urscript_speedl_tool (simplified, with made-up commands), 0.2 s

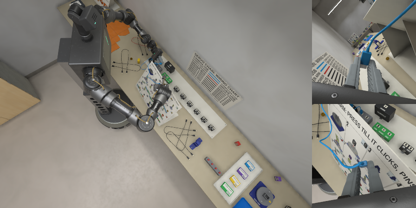R 103 1191 570, -3 81 58, 100 0 5, 15. L 127 1246 819, 43 0 -90, -47 85 -22, 15. Base. Camera 2284, 6 94 32, 100 -6 0

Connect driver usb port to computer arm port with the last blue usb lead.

right: speedl(in_tool([0.000, 0.000, 0.000, 0.00, 0.00, 0.00]), a=5)
right: rq_move(255)
left: speedl(in_tool([0.000, 0.000, 0.000, 0.00, 0.00, 0.00]), a=5)
left: rq_move(255)
set_base([0.007, 0.000, 0.03])
